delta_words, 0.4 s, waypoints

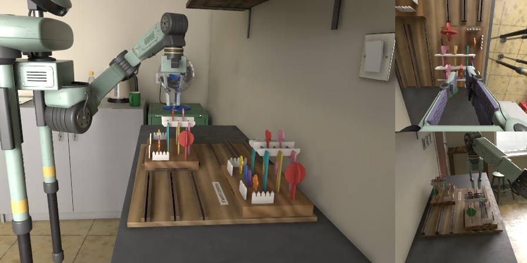R -77 171 1089, 0 100 0, -99 0 -11, 20. Base. Camera 386, 1 25 97, 100 -3 0

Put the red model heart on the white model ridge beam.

R up 21 tipaway 0 open 41 B500500500
